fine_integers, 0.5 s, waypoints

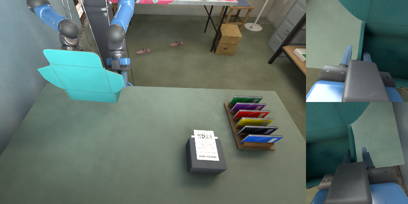R 408 8 948, 60 -3 -80, 3 -100 6, 32. L 406 237 939, 60 9 -79, -3 -99 -14, 32. Base. Camera 880 422 1455, -60 -4 -80, -8 100 1
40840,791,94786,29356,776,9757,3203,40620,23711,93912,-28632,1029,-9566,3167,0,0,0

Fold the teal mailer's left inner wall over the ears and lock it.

41039,807,94986,29432,875,9725,2651,41002,23943,93912,-28510,1004,-9483,3267,18,-3,-2
